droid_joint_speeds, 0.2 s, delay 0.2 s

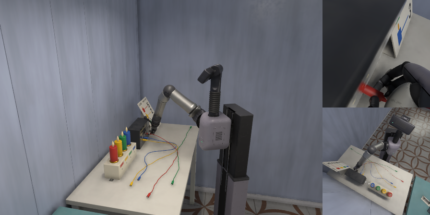R joints 135 21 -41 108 69 -1 24, 383 -507 42, 53 6 -84, -45 -82 -35, 0, tips 12 30 89, 15 48 91, 6 37 53, -9 37 46. Torso joints 775. Base. Camera 625 1319 881, -18 -93 -31, -98 19 -1

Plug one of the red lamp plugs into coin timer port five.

[0.09, 0.03, -0.02, 0.05, -0.03, 0.04, -0.03, 0.94, -0.003, -0.016, 0.001, -0.001, 0.016, -0.001, 0.000, 0.000, 0.000, 0.000, 0.000, 0.000, 0.000, 0.002, 0.000, 0.00]
